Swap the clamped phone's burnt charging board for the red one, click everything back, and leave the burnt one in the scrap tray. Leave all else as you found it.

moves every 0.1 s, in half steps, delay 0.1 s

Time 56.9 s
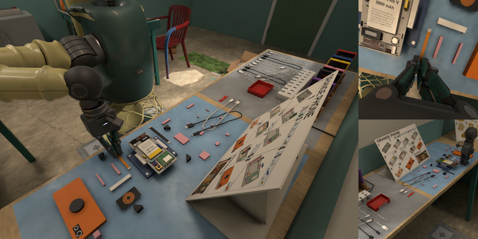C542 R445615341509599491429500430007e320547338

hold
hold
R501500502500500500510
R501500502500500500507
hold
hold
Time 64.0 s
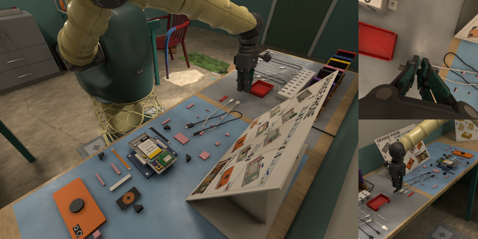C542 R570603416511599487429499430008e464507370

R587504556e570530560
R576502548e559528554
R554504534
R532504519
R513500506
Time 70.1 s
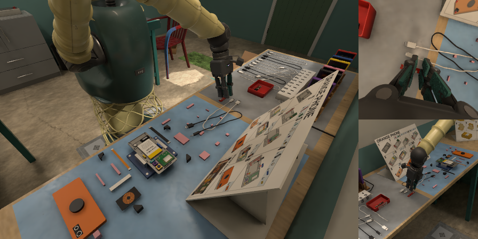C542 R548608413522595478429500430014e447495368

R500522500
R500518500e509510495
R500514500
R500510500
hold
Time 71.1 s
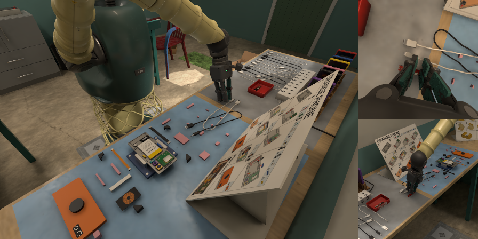C542 R548613413522595478429500430014e450497368

R500502500500500500493
R500502500500500500493
hold
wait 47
R500496500
R497488499
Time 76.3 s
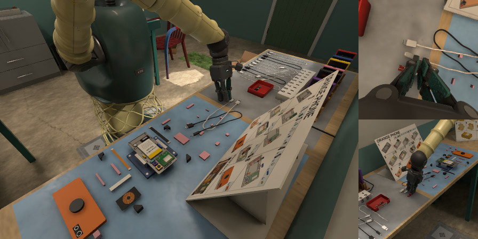C542 R548613413522595478429500430008e450497368

R488474491
R474466481e461486484
R451468464e436488469
R435472447e418488461
R424478440e407490458
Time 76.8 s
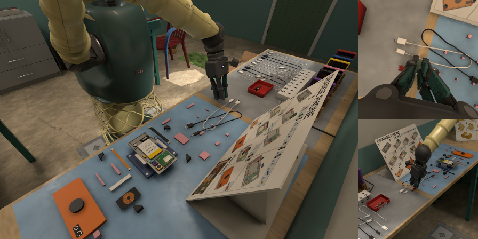C542 R540606407522595478429500430008e441494364

R419484439e405494459
R419488439e403498460
R419490437e402504462
R419490437e398510464
R419492437e397514466
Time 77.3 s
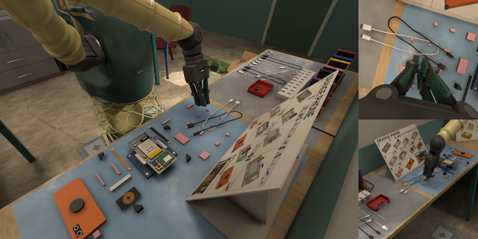C542 R518602389523595478429501430008e414493352

R421494437e396518469
R421496437e393522474
R419498437e392526476
R418498435e389532480
R419498437e388538482
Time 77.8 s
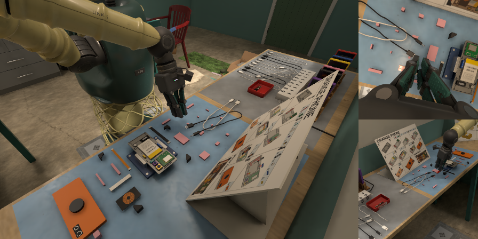C542 R496601372523595478429501430008e383499343

R419498437e387544486
R420500435e389550490
R421502437e390556494
R424502440e396560498
R428502445e405562501
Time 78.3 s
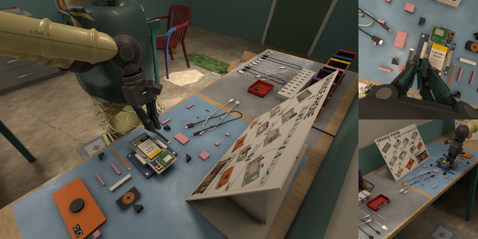C542 R474601354523595478429501430008e351513339

R445504458
R464506470
R484504484
hold
hold
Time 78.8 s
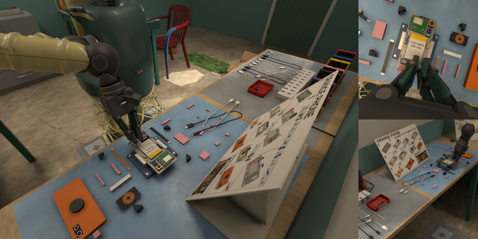C542 R463603345522595478429501430008e333525340

hold
hold
R501504502
R503510501
R502514499
R500512500
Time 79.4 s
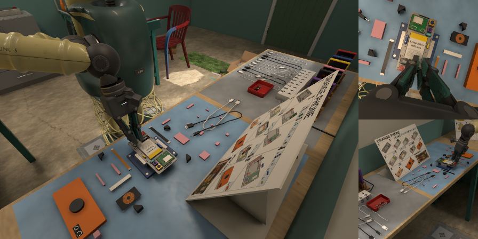C542 R463604346522595478429500430008e334524340

R500510500
R501508502
hold
hold
R500510500
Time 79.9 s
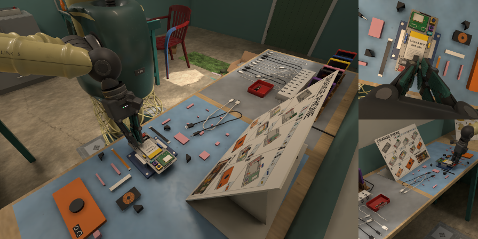C542 R463606346522595478429500430008e335525339

R500516500
R500520500
R500524500
R500524500
hold
R500516500
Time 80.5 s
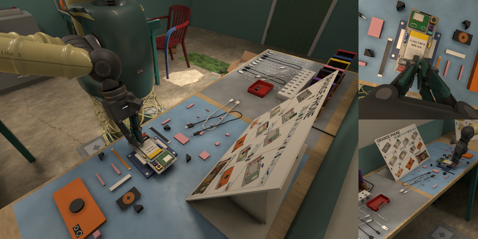C542 R463606346522595478429500430008e335525339

R500508500
R500502500e499506498
R500498500
R500496500
hold
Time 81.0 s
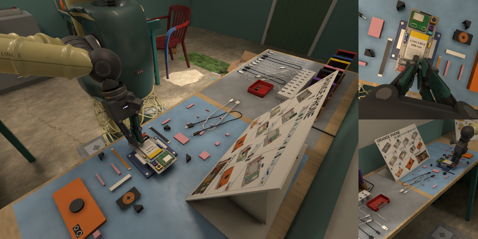C542 R463606346522595478429500430008e335525339

hold
R500498500500500500506
hold
hold
hold
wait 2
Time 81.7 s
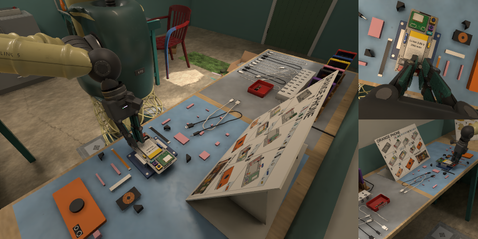C542 R463606345522595478429500430015e334525339

R501492502
R498486501
R487482498501500504500
R473486495505500507500
R454498491510500509500
R440510485513500512500e451548505
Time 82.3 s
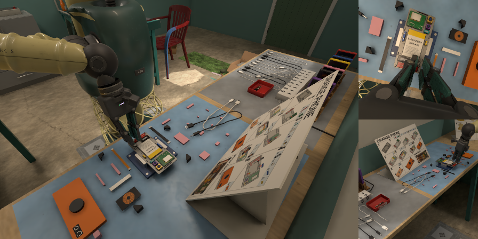C542 R460603345520596480429500430015e331526340

R438524486513500512500e455552503
R447532489513502512500e468544500
R466532493508502510500e482532498
R484528497e492520496
R494516500e499506498
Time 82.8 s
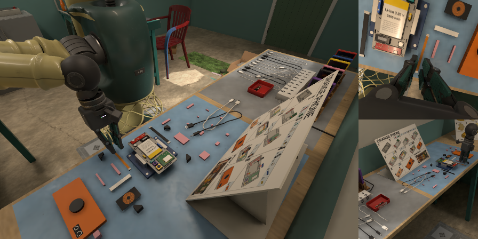C542 R446609342510599490428500430015e321538341

hold
hold
hold
R503506501
R503512501
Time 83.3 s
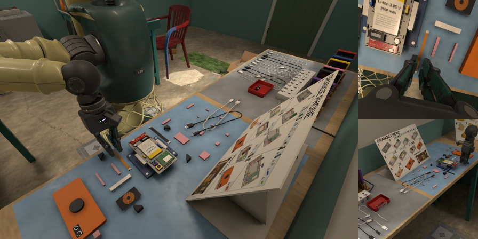C542 R445611341509599490428500430015e320539341

R501514502
R501514502
R501512502
R500508500
hold
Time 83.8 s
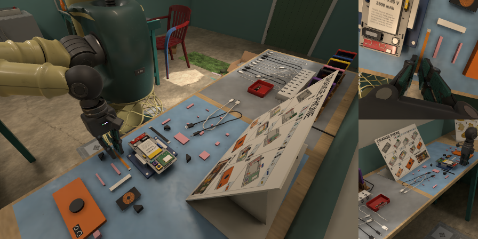C542 R445615342509599490428500430015e321539340

hold
hold
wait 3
R503498501
hold
hold
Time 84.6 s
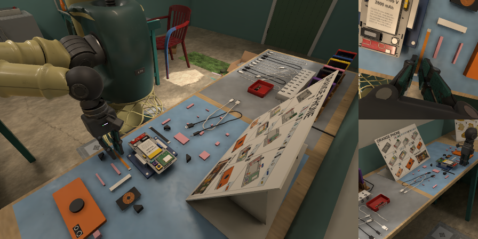C542 R445615342509599490428500430015e321540340

hold
R500500500500500500486
hold
hold
hold
R501496502
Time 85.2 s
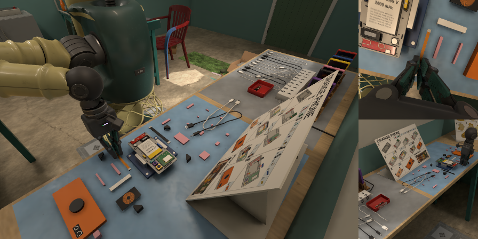C542 R445615342509599490428500430007e321539340

R501490502
R505478502
R511464502
R530454507
R556448510e558434497
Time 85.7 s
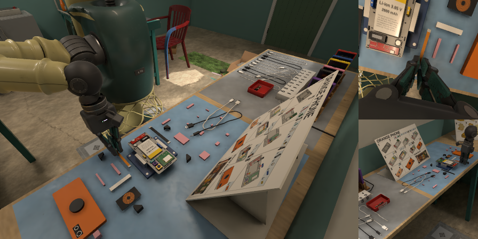C542 R446610342509599490428500430007e322537340

R575452514e580426493
R582466516e588430492
R570488512
R547510507
R524516502
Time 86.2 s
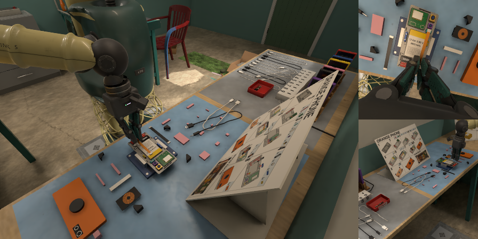C542 R464601345508599490428499430007e343518339

hold
hold
hold
R501506502
R501512502
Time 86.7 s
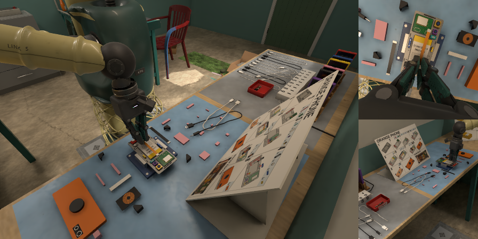C542 R467603345509599490428500430007e346517338

R501512502
R501510502
R501508502
R500508500
hold
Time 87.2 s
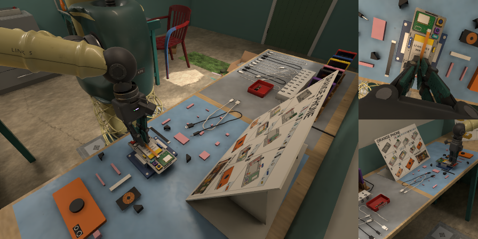C542 R468606346509599490428500430007e347518338

hold
hold
R501500502500500500510
R501500502500500500507
hold
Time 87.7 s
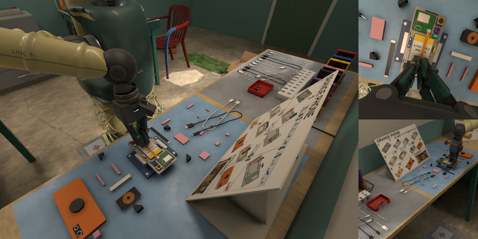C542 R467606346509599490428500430013e347518338

hold
hold
hold
R500492500
R504486499503500501500
R516486492506500506500
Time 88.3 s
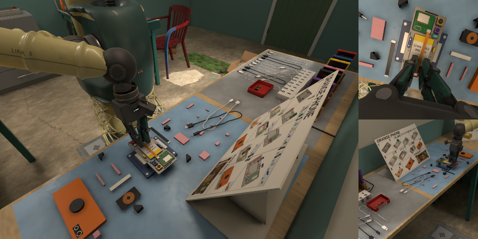C542 R467605346509599491428500430014e347518338

R530490488510498511500e548488492
R537500485513500512500e557492487
R531510487510500511500
R519514493
R506514498
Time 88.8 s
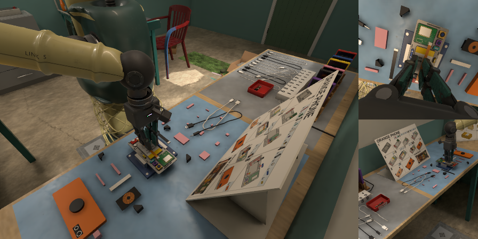C542 R475605342500600500429500430014e359515336

R500508500
hold
hold
R500500500502500499500
hold
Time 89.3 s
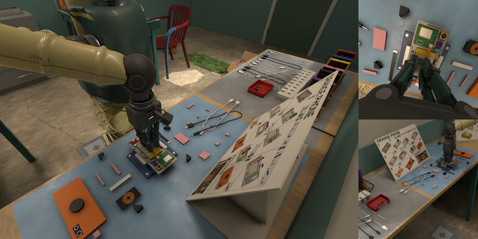C542 R475607342500600500429500430014e360515336

R501500502500500500500
R501502502
hold
R500504500
R500508500
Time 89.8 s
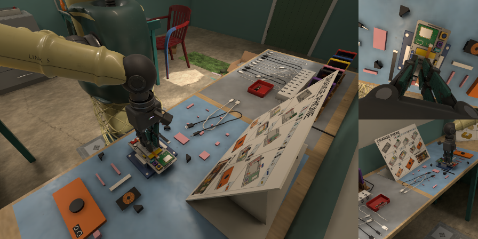C542 R475607342500600500429500430014e360515335

R500510500
R500514500
R500516500
hold
hold
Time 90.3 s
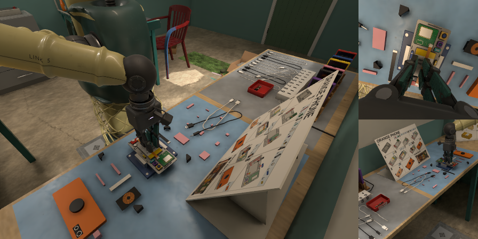C542 R475607342500600499429499430014e360515335

R500508500
R500502500
R500500500
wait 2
R501494502
R499486504
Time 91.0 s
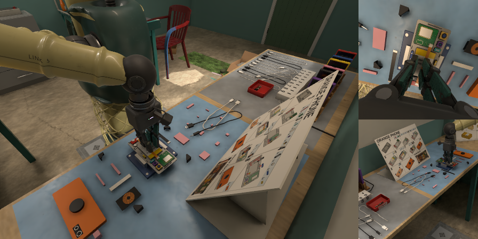C542 R475607342500600500429500430014e360515336

R500480519497500499500e493496505
R499480539496500495503
R500488566494500494500
R498500585491500493500
R498516590491500493500e510478511
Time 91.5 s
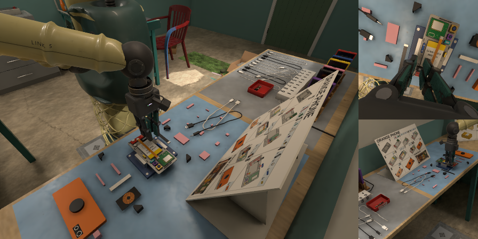C542 R475603353504600496429500430017e359512338

R498528579493502492500e517486505
R499536551495502493500e519492500
R499532528e515500495
R500520511
hold
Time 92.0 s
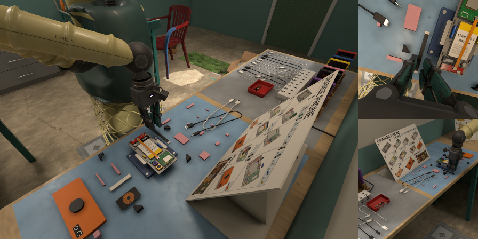C542 R474610368509599490428500431017e363508339

hold
R501498502
R501500502
R500508500
R500514500
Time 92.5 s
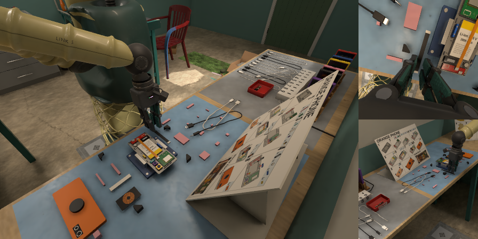C542 R474611368509599491428500431017e363508339

R502514499
R502512499
R501512502
R499508503
R500504500
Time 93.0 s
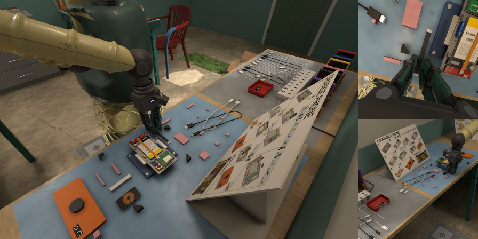C542 R474615368509599491428500431017e365509338

hold
hold
hold
R501500502500500500483
hold
hold
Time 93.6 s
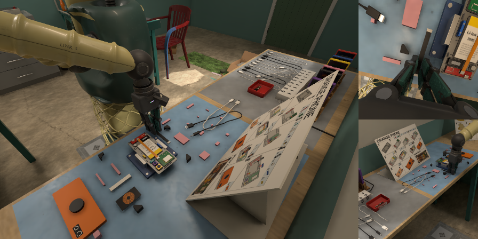C542 R474615368509599491428500431012e365509338

hold
R500496500
R500490500
R500480500
R499468496e483498506
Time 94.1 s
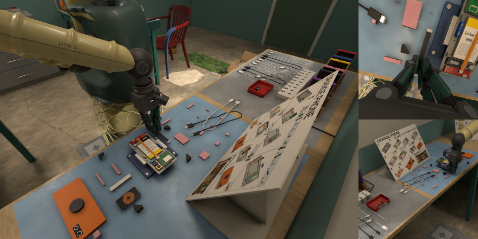C542 R474614368509599491428500431011e365509338

R498458482e472502505
R495452461e462506507
R493458443e459512504
R492474435498498501500e463518498
R492490441e473520495
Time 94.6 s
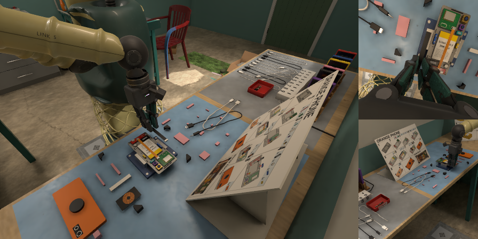C542 R473603358509599491428501430011e356510340

R494502458
R498506477
hold
R500500500
hold
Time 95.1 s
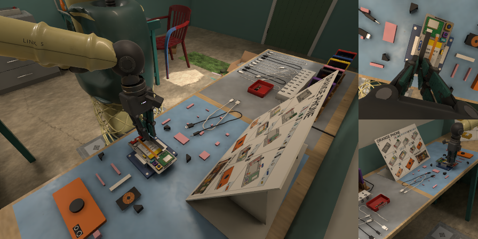C542 R472603350509599490429500430011e352513339

hold
R503506501
R501510502
R501512502
R500510500
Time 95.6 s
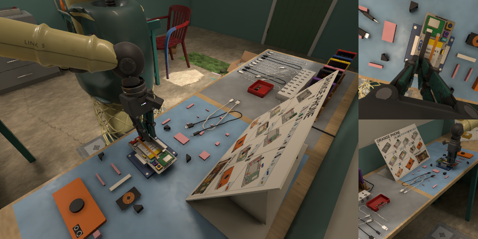C542 R472604350509599490429500430011e353514339

R500508500
R500508500
hold
hold
hold
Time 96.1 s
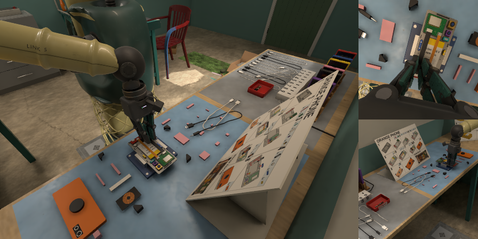C542 R472607350509599490429500430011e353514338

R501498502500500500510
R501500502500500500505
R500500500
hold
hold
hold
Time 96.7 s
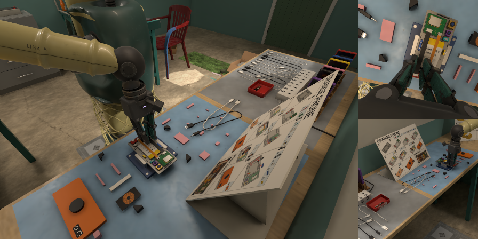C542 R472607350509599490429500430017e353514338

R501492502
R502486499
R507484485506500504500
R513488470512500511500e522504490
R517500462513500512500e531506487
R514512468510500511500e534506488
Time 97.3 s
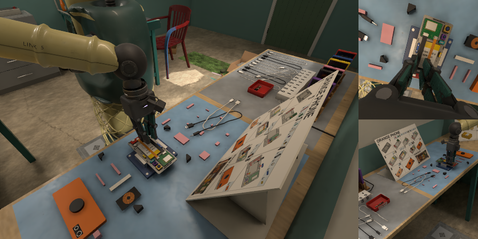C542 R473603347505600495429500430017e355514338

R509514482506500506500
R502514495
hold
hold
hold
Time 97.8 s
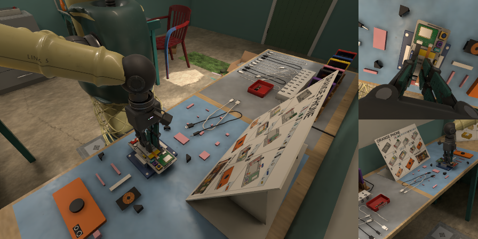C542 R475606342500600500429500430017e360515336

R500502500
R500504500
R500508500
R500510500
R500514500
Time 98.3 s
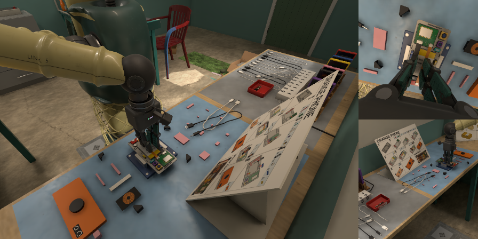C542 R475607342501600500429501430016e360515336

R500516500
R500516500
R500514500
R500508500
R500502500
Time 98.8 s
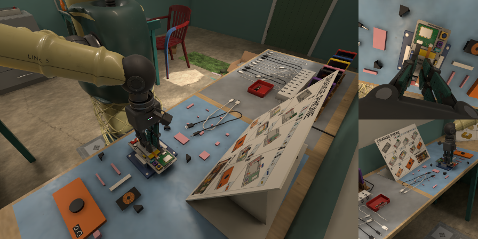C542 R475607342500600500429500430016e360515336

R500500500
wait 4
R500502500
hold
hold
R500496500
R499488498
R494484483501500502500e489504500
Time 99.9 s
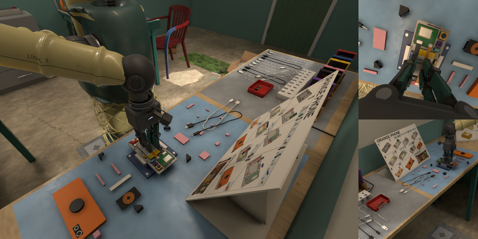C542 R475606342500600500429500430017e360515336

R487484462501500504540e484512497
R478490438503500503540e479520495
R472498419506500504540e476524492
R466506410506500506540e480526490
R466514410505500507540e486526490
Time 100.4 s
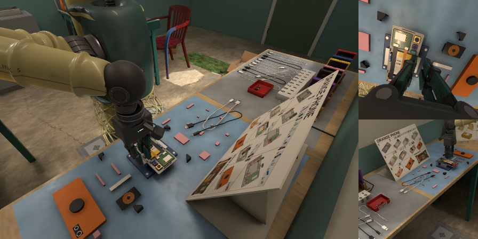C542 R469604326497600504429501430017e355519335

R470520413504502505540e492526490
R473524423502502506540e497522491
R481528445501500504532
R489528470
R495516487
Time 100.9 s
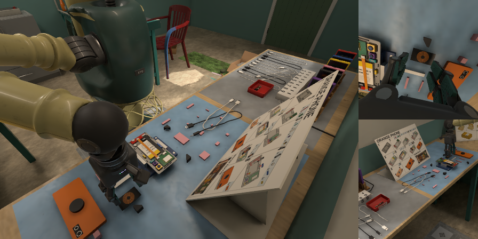C542 R462610306493599508428501430060e353526332

hold
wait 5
R501498502
hold
R501498502
hold
